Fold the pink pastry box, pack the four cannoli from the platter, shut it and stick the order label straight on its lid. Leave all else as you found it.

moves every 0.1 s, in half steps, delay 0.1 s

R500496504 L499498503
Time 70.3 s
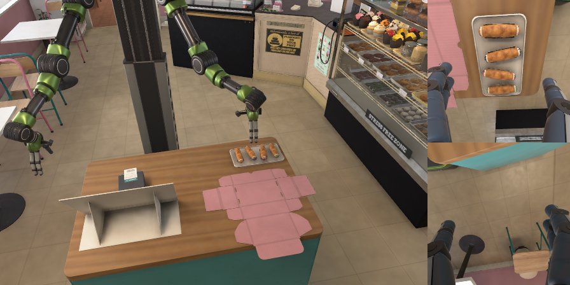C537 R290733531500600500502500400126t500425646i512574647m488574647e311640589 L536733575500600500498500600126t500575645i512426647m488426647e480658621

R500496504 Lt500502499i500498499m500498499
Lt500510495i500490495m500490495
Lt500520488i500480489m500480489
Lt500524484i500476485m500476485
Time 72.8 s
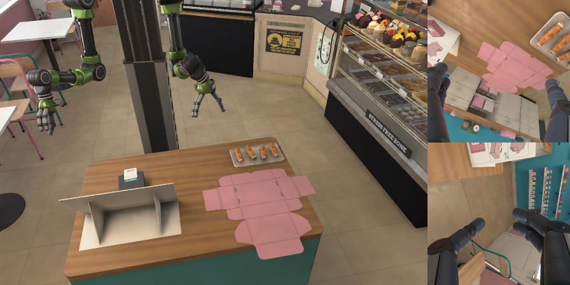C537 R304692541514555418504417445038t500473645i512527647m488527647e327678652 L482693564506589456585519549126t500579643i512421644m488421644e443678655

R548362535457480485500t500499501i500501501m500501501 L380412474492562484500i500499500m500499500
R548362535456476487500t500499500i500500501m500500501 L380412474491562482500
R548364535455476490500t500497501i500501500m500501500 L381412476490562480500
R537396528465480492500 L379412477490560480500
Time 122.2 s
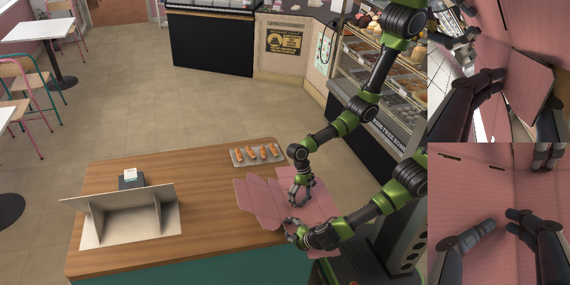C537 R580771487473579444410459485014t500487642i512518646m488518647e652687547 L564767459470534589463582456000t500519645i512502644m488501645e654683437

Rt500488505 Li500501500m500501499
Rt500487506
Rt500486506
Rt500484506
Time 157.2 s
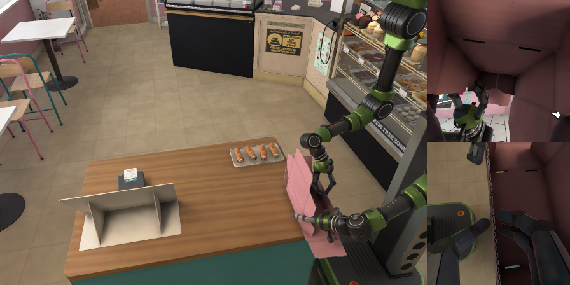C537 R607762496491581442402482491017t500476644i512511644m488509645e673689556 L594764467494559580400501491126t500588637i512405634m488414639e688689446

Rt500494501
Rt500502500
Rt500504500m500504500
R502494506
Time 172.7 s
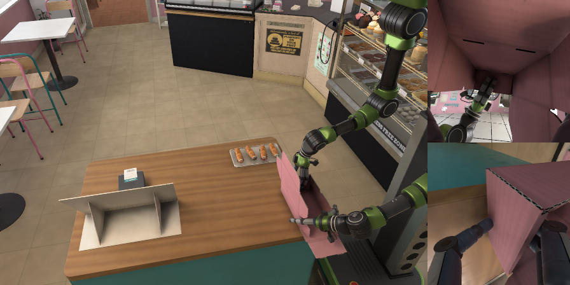C537 R585769516478583448531455416019t500484643i512521646m488519647e679689559 L591764467487558580403507479126t500599630i512403632m488405633e689690447

R504498499514506503500t500512495i500490497 Li500499500
R503498497527510504500t500513495i500489497m500484495 L501496497
R502496495537514507500t500514494m500484494 L505484479
R502498493542516507500 L509468458i500501501
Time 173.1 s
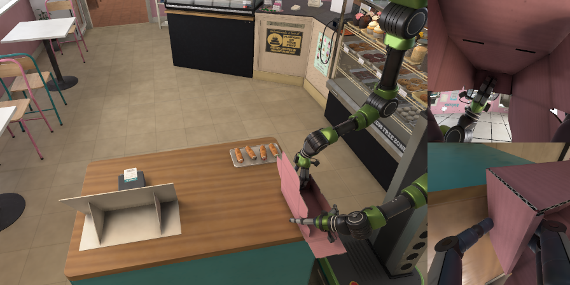C537 R585769516477585452530460413018t500485643i512520645m488518646e679689559 L591764467487558580403507479126t500599630i512402631m488405633e689689447

R503498492543516507500t500517493i500489497m500484495 L511456442t500501499i500499499m500496497
R502498493542516507500t500518492m500485495 L513454435t500502499
R502498495530510505500t500519491i500490497m500485495 L513452435
Rt500521490m500485495 L512456437
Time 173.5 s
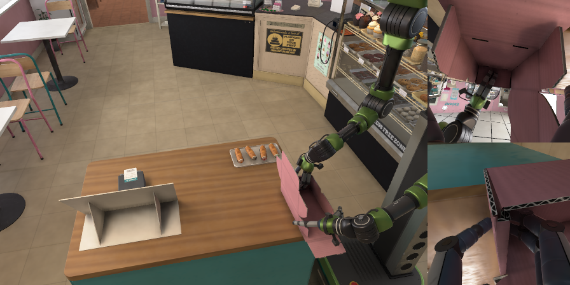C537 R585769515469593480522486403016t500484644i512517645m488515645e673689557 L593757458487558580403507479126t500600629i512401631m488402632e691689448

R503500501504502500500t500522489 L509468458m500498499
R501500502m500485495 L505482479
Rt500523488i500490497m500484494
Rt500520490i500492498m500486495
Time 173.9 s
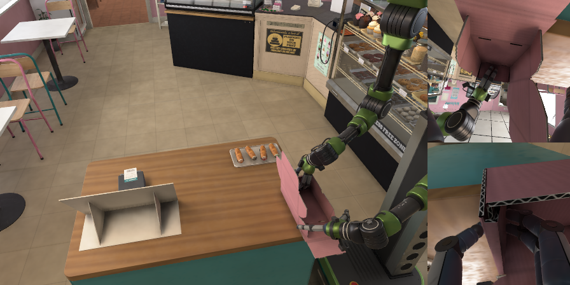C537 R585768515467594486520492402015t500484644i512516644m488515645e672690556 L594752450487558580403507479126t500601629i512400630m488400630e690689448

hold
Rt500520490m500487496
hold
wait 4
R501500502497498499500
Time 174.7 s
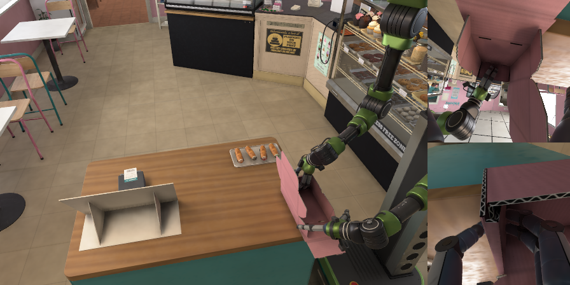C537 R585768515468594486520492402014t500484644i512516644m488515645e672690556 L594751450487558580403507479126t500601629i512400630m488400630e690689448

R501498504488496498500
R502498506480492497500
R502496506474490495500
R503496507473490496500
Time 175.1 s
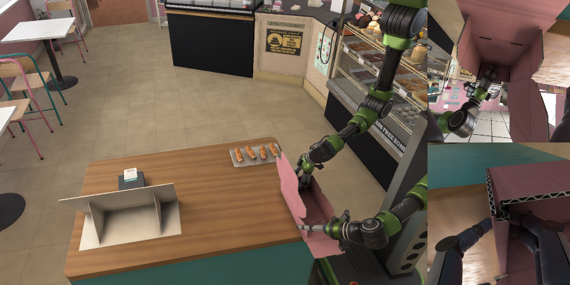C537 R585768515470593478523484404014t500485644i512517644m488515645e673689557 L594751450487558580403507479126t500601629i512400630m488400630e690689448

R502496506473490496500
R503496507473490496500
R500496506473490496500i500490497m500484494
R500496506473490496500
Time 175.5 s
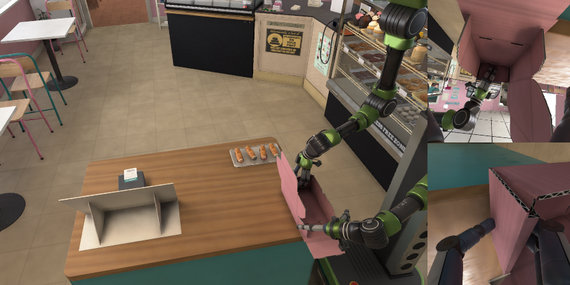C537 R585768516474588461528468410012t500488642i512518645m488516646e678689559 L594751450487558580403507479126t500601629i512400630m488400630e690689448

R502498506473490496500
R502496506478492498500t500515493i500488496m500482493
R501496504485496500500
hold
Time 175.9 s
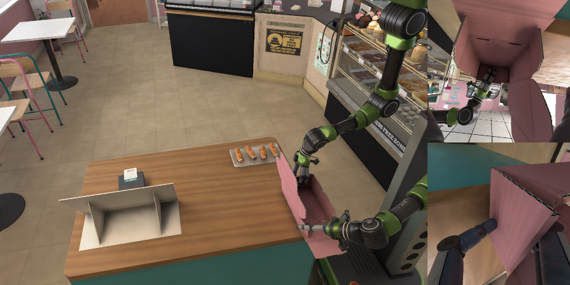C537 R585768516479582447531454417010t500490641i512517645m488516646e680689559 L594751450487558580403507479126t500601629i512400630m488400630e690689448

hold
R502498499506502500500
R503498497518506502500
R502496495527510504500
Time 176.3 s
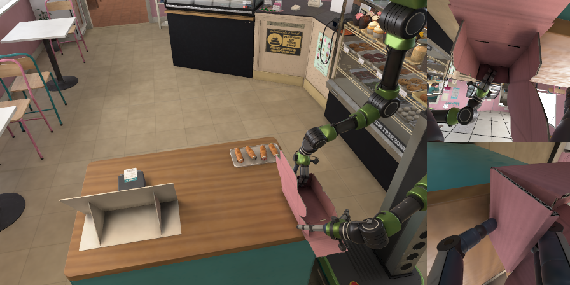C537 R585767516479581446531453417009t500490641i512517645m488515646e681689559 L594751450487558580403507479126t500601629i512400630m488400630e690689448

R502496495533512506500
R502496495533512508500
R503498497535514506500
R503498497535514506500
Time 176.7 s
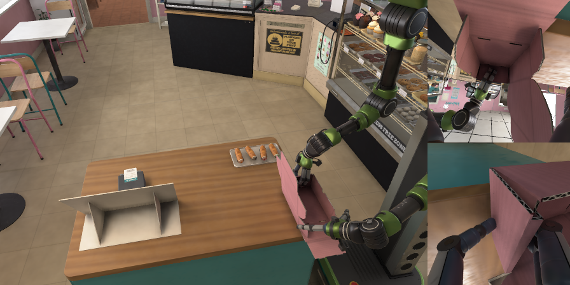C537 R585767516473590465526472408009t500489642i512515645m488514646e678689559 L594751450487558580403507479126t500601629i512400630m488400630e690689448

R502498495535514506500
R500498496528510506500
R501498497519506503500t500517492i500493498
hold
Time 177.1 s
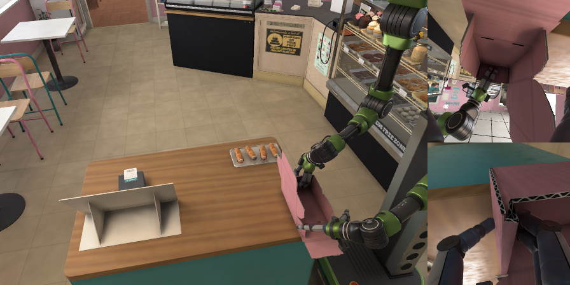C537 R585767515468593483520489403008t500488643i512514644m488512645e673689557 L594751450487558580403507479126t500601629i512400630m488400630e690689448

R503500501
hold
hold
hold
R499504503498494501500
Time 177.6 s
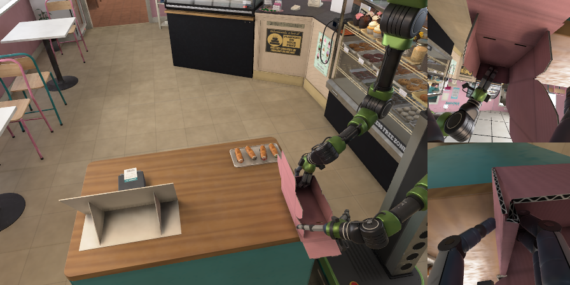C537 R585767515467594487520493402006t500489643i512513644m488511644e672689557 L594751450487558580403507479126t500601629i512400630m488400630e690689448

R497508503496488501500
R497512503494484500500
R497510503494482500500
hold
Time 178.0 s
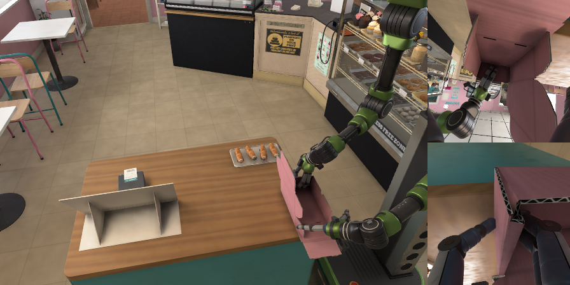C537 R585769516468593482526490404006t500489643i512513644m488511644e673689557 L594751450487558580403507479126t500601629i512400630m488400630e690689448

R499502503t500520490i500490497m500486495
R500502500t500522488i500487496m500484494
Rt500524485i500485494m500482492
Rt500522486i500484493m500480491
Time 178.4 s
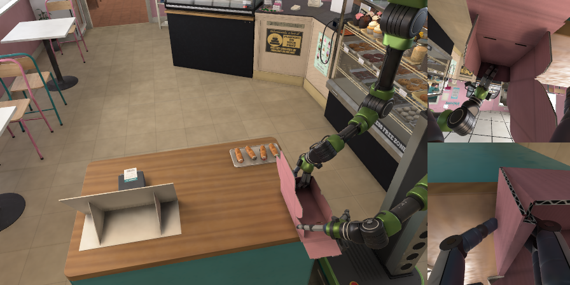C537 R584769516469593480530489405004t500492642i512514645m488511645e674689558 L594751450487558580403507479126t500601629i512400630m488400630e690689448

Rt500522487i500483493m500479491
hold
Rt500517491i500487495m500484493 L502498499502498499500t500497501i500504502m500504502
Rt500506497i500495499m500494498 L503494490510492505500t500489507i500513508m500512508
R502496499t500499500i500501500m500501500 L505490481520486512500t500489508i500513508m500512508
R502474499503504497500t500498500i500502500m500502500 L508488476526480518500t500488509i500512508m500511507
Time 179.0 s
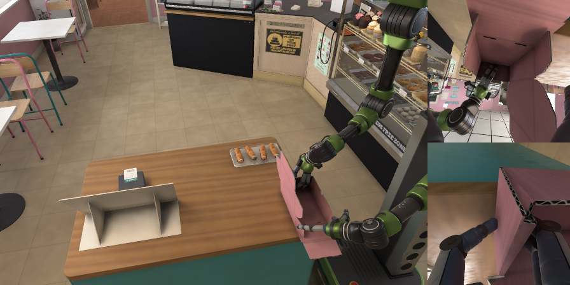C537 R584769516469593480530489405004t500492642i512514645m488511645e674689558 L594751449486557581403507478126t500597631i512405633m488405633e690689448

R501446497505510491500t500498500i500503500m500503500 L507486474527476519500t500488508i500512508m500509506
R499416498510514487500t500497500i500504500m500504500 L505486474525474520500t500486508i500512507m500514508
R500404500511516485500t500484502i500513501m500515500 L501488476523472519500t500486506i500512506m500513507
R498422516509514486500t500477503i500519502m500521501 L495492481517468521500t500489504i500512504m500513505
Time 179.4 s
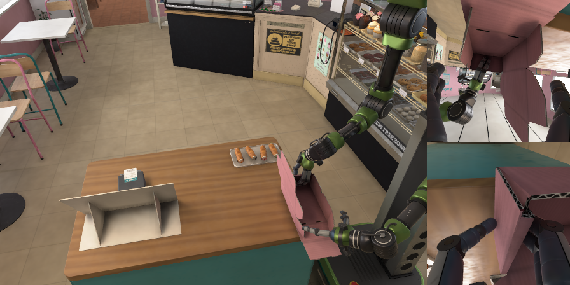C537 R584764516471594482527490404010t500489642i512517645m488514646e673689557 L594749446472544585405502468126t500584640i512418642m488416641e692689449

R495450530508512488500t500480502i500514501 L484496482512466519500t500490502i500510502m500511502
R493472543507510491500t500488501i500508500 L474500482502464516500t500486501i500513501m500513501
R493482543506510493500i500503500 L465500482496462512500t500488500i500512500m500511500
R495496532504506494500 L461502483490460508500t500489500i500511500m500511500
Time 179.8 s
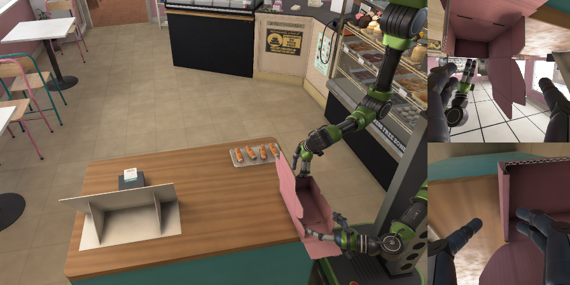C537 R584751520478597491517494402051t500466645i512534647m488534646e671690555 L591748441449530581415494448115t500567646i512435647m488434647e694689452

R498510518t500499500 L462502485488460503500t500489500i500510500m500510500
R502520506 L473502491486462497500t500489500i500511500m500511500
R503520501 L485502495486464493500t500489500i500511500m500511500
R503520501 L497498499487464488500t500489500i500511500m500511500
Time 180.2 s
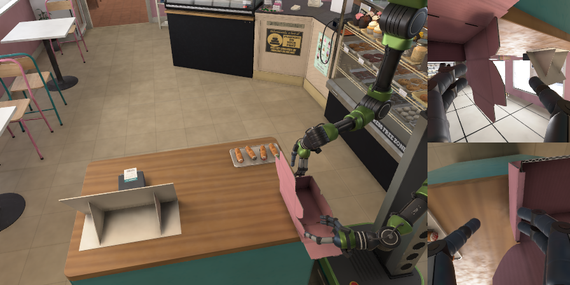C537 R583752524480598493515496401054t500464645i512535647m488535646e670690555 L584748438431533565429488431087t500552646i512448647m488448647e699689453

R503522501 L506492500488466485500t500489500i500511500m500511500
R503528501i500501501 L512488497489468483500t500489500i500511500m500511500
R501532504i500502502 L513484490490468485500t500488500i500512500m500512500
R501532504 L509484484492472486500t500488500i500512500m500512500
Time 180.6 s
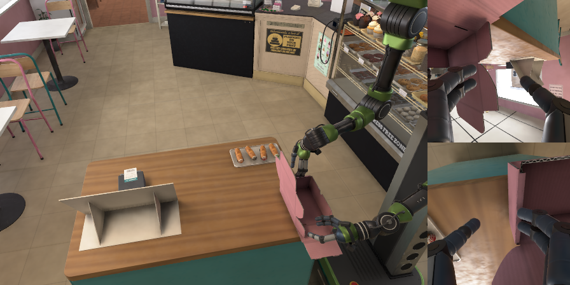C537 R583753523480598491515494401054t500464645i512534644m488535646e670689555 L584748437423544547443488419061t500539646i512462647m488461647e708687455

Ri500503504 L505490485495476487500t500487500i500513500m500513500
Ri500503505 L503496486497480486500t500488500i500513500m500513500
R502512506i500504506 L500496483498480484500t500495499i500504499m500504499
R502486506 L495498476501474480500t500486495i500511497m500511497
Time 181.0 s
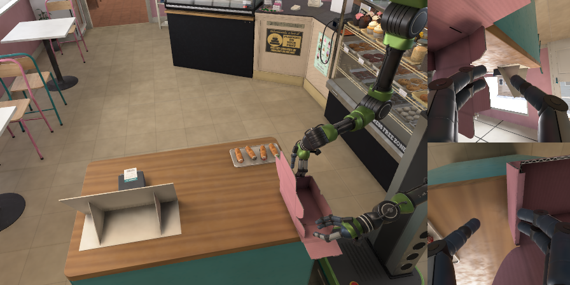C537 R583754523481598490515492401054t500464645i512534643m488535646e669689555 L586746434421551533456488411031t500524646i512476647m488476647e714685454

R504476488509502505500i500505506 L489502477506472478500t500496499i500504499m500504499
R507484452510502513500i500504504 L483504479512470476500t500488496i500510497m500510497
R507510431509502518500i500500501 L482506486518474474500t500504502i500499501m500500501
R510546432507502519500i500497498 L481508490520476475500t500498500i500502500m500502500
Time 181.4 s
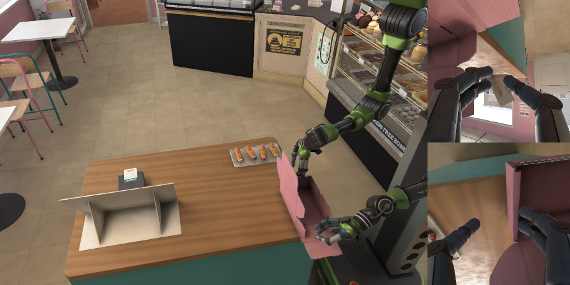C537 R583751521479597493514496401056t500464645i512539649m488535646e669690554 L584747430423560522469496405014t500514643i512484645m488483645e713686452

R506574450507502517500i500497497 L481510495524480473500t500507503i500496502m500497502
R506592472504502516500 L480512499526484473500
R504584488503502512500 L479512502528488472500
R505564496 L482514503529490471500
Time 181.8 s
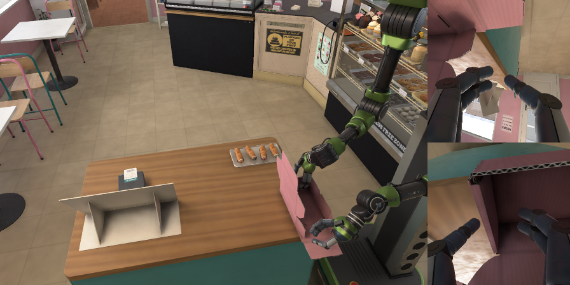C537 R583760512469595497513502401055t500464645i512536647m488535646e666689551 L581748428429568521481510402016t500516645i512484646m488484646e705688450

R502540499 L482512503529494471500
R503530501 L484512502531496470500
R503522501 L482514503532500472500
L482516503533502474500
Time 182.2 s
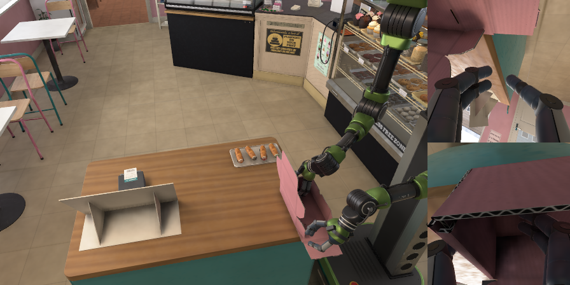C537 R583770510466594498512503401054t500464645i512535646m488535646e664689549 L578751429440574530490530405020t500519646i512482647m488483647e695689448

L480516504533504474500
R503518507i500503503 L480516504533504474500
L479518506534506476500
Ri500504504 L480520508534508476500
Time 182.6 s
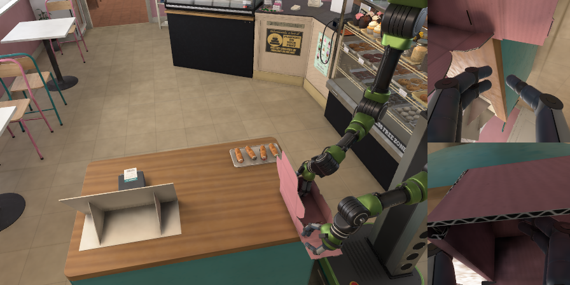C537 R583771510466594496512501401053t500464645i512533644m488535646e664689549 L575754430454575547496551414020t500519646i512482647m488483647e682689445

Ri500505504 L480522510534508478500
L478522511534508478500
Ri500506504 L479524513534508478500
Ri500507505 L479524513534506478500
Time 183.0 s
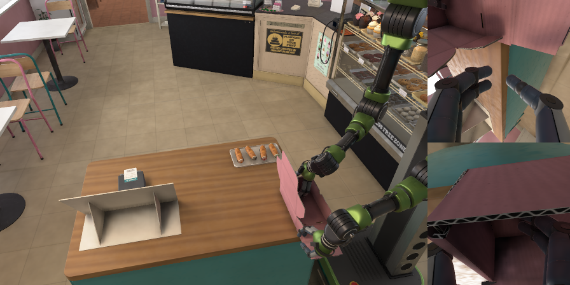C537 R583771510466594496513500401053t500464645i512533645m488535646e664689549 L572758432466569564501568427020t500519646i512482647m488483647e669687439

L482522516534506478500
Ri500508505 L485520517534504478500
L489514515528502483500
Ri500509504
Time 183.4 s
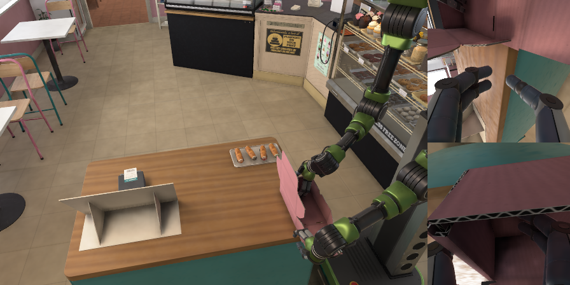C537 R584771510466594496513500401053t500464645i512533646m488535646e665689550 L569762435477557579508582443020t500519646i512482647m488483647e653682432

Ri500510504 L498502505507500495500
Ri500511504
hold
Ri500512503
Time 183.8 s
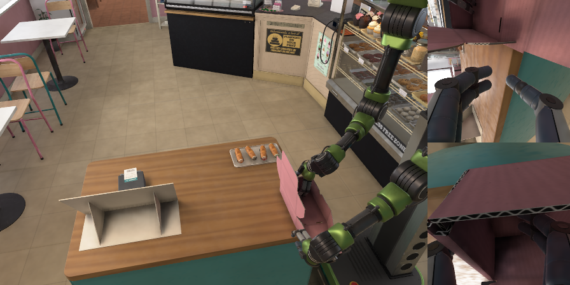C537 R584770510466594495513500401053t500464645i512533646m488535646e665689550 L568763436480552583512585449020t500519646i512482647m488483647e647679429

L497508514
Ri500512503 L493522537500498500500
Ri500513503 L500532554
L516532556
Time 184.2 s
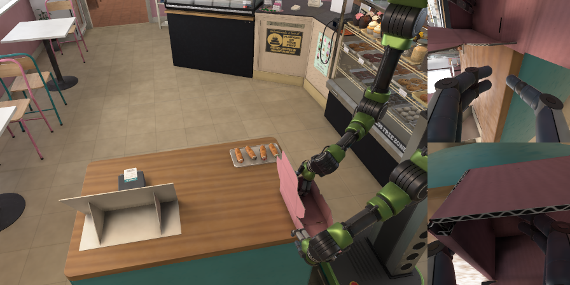C537 R584770510466594495513500401054t500464645i512533646m488535646e665689550 L568764438480552583512585449020t500519646i512482647m488483647e647678430

Ri500514503 L540524542498502501500
L562510521498506501500
L572498513500510500500
Ri500514503 L571492522500514500500
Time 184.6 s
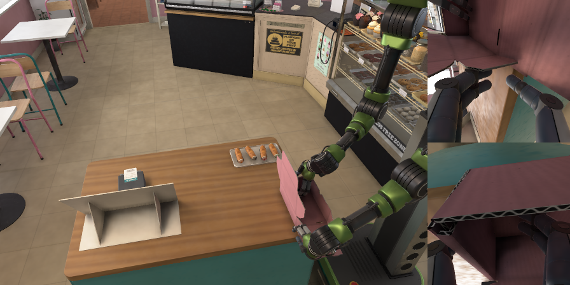C537 R583770510466594495513500401054t500464645i512534646m488535646e665689550 L573768446480553583512585449020t500519646i512482647m488483647e652682434

L563494544502516499500
Ri500515503 L546496563500514500500
L526498576
L506498581
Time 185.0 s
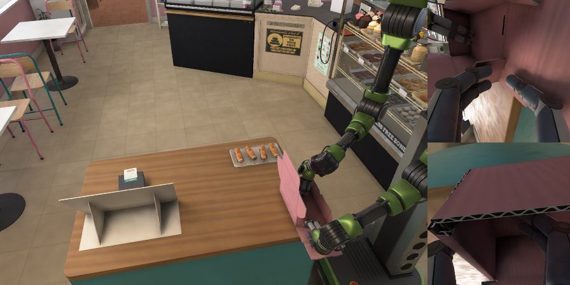C537 R584770510466594495513500401054t500464645i512534646m488535646e665689550 L583767450486553584508585448020t500519646i512482646m488483647e664686438

Ri500516503 L484500579
L464502572
L459502555m500498501
L469500531m500497501
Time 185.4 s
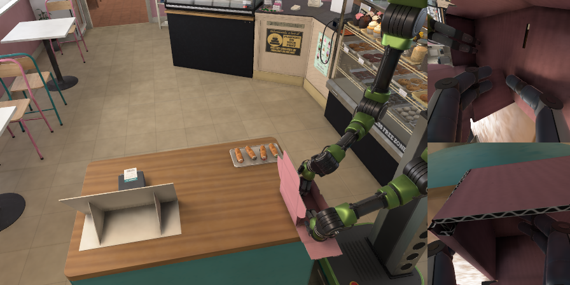C537 R584770510466594496513500401054t500464645i512534646m488535646e665689550 L583767465488553584507585447019t500519646i512482647m488484646e665687442

Ri500517503 L500500494
L531498453
L549498416m500498500
Ri500517503 L544496394
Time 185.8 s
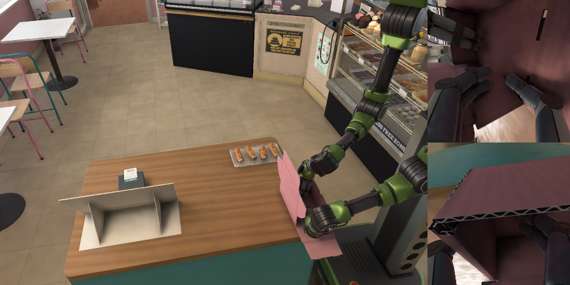C537 R583770510466594495513500401054t500464645i512535646m488535646e665689550 L581767466488553584507585448020t500519646i512482647m488481647e663686442

L545496390501500502500m500500499
L558496397m500501500
L581498412499500503500
Ri500518503 L599498429
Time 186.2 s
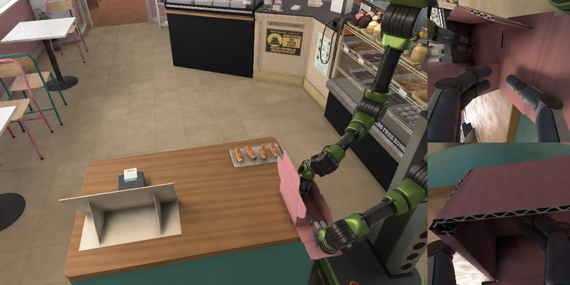C537 R583770510466594496513500401054t500464645i512535646m488535646e665689550 L590767448487552584506585448021t500519646i512482647m488481646e669687439

L609502450
L616504473
L612506505500502500500
L597508544
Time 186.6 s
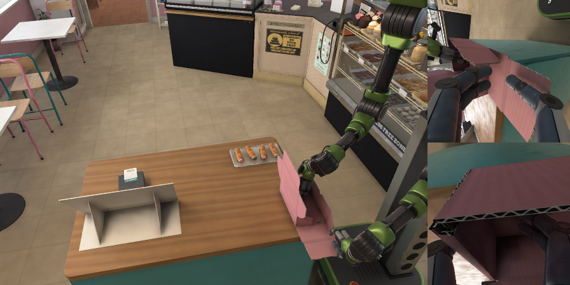C537 R583770510466594495513500401054t500464645i512535646m488535646e665689550 L608767438487553584505585447020t500519646i512482647m488482647e682689443

Ri500519503 L565510578
L523508603
L485506583
L457502534
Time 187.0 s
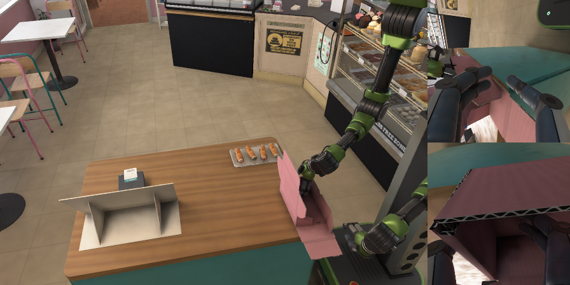C537 R584770511466594496513500401054t500464645i512535647m488535646e665689550 L621768448487553584505585447020t500519646i512482647m488482647e695689451

L438500490
L428498475
Ri500519502 L424498487
L425498510501500502500
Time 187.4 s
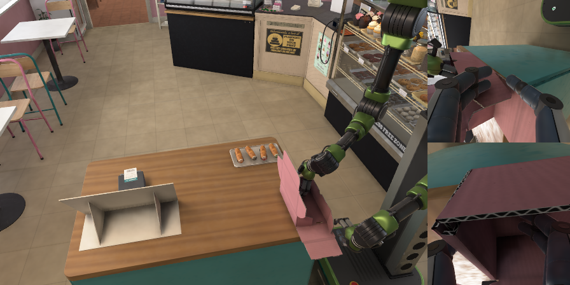C537 R584770511466594496513500401054t500464645i512535647m488535646e665689550 L614768452487553584505585447020t500519646i512482647m488482647e690689447

L429498532
L438498550
L455498561
L474500570
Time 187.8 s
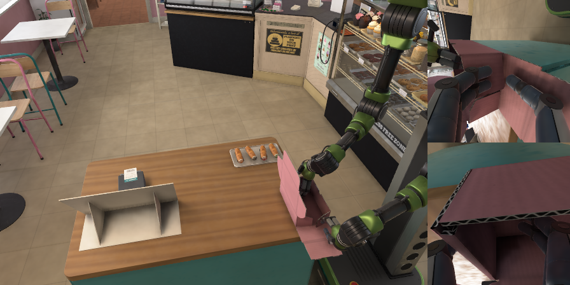C537 R584770511466594496513500401054t500464645i512535647m488535646e665689550 L600768455487552584504585448020t500519646i512482647m488482647e681689444

L495500575
L515502576
L523502560
Ri500520501 L518502536i500498501
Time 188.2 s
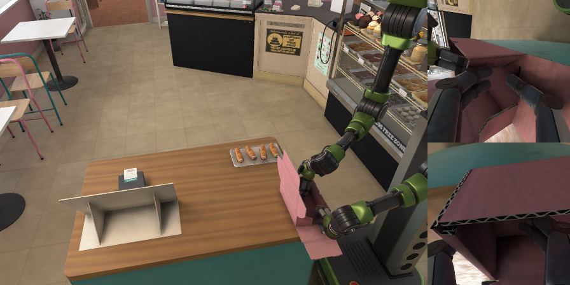C537 R583770511466594495513500401054t500464645i512535647m488535646e665689550 L598768468487553584504585447019t500519646i512484646m488482647e682689445

L500500500i500497501
L483500462
L478500433
L490500416
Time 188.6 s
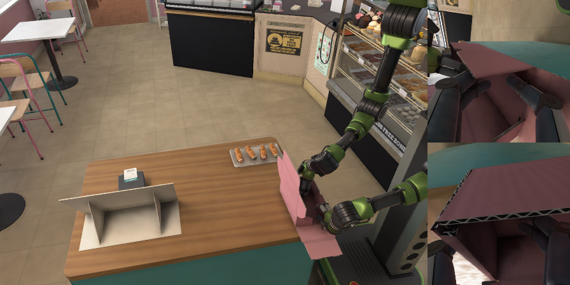C537 R583771511466594496513500401055t500464645i512536646m488535646e665689550 L599768470487553584504585448020t500519646i512481647m488482647e683689446

L502500428
L506500455i500501500
hold
Ri500519503
